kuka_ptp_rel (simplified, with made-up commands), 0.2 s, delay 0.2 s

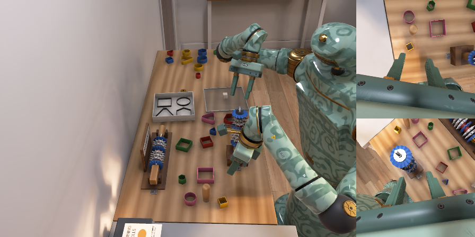R joints 102 43 -43 135 -128 127 -2, 421 -125 261, 34 36 -86, 73 -68 1, 44. L joints 99 39 -59 112 127 -125 -103, 539 140 188, 26 -20 -94, -58 -81 1, 43. Torso joints 178. Base. Camera 818 816 937, -13 -78 -61, -97 22 -6

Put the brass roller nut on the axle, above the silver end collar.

R: PTP_REL {A1 -1.41, A2 7.49, A3 -2.73, A4 -3.93, A5 1.92, A6 0.01, A7 -14.77}
L: PTP_REL {A1 -0.40, A2 -7.21, A3 -3.04, A4 -12.39, A5 -0.14, A6 -2.79, A7 -4.87}
